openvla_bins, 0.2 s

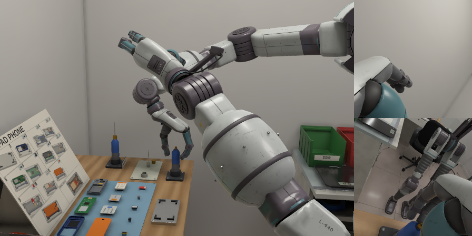R -6 128 1540, -2 97 25, 93 12 -36, 43, tips 22 26 153, 34 89 155, 9 90 155. L -54 -173 1061, -1 -27 96, 90 42 13, 119, tips 21 14 152, 30 -130 154, 6 -130 154. Base. Camera 630, 2 -96 -27

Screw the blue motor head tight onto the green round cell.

128 128 127 130 60 109 92 128 128 128 128 128 128 128 128 128 128 128 128 128 128 128 255 128 128 128 128 128 128 128 128 128 128 128 128
